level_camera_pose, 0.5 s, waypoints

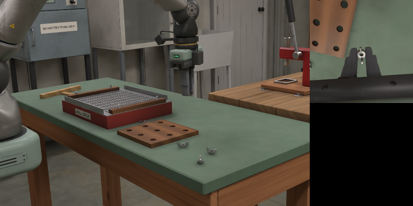R 81 263 1197, 1 100 0, 53 0 85, 13. Base. Camera 369, -1 24 97, 100 5 0
R520566549501600500553500585013 B500500500

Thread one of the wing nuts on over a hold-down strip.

R503564574500600500545500589000
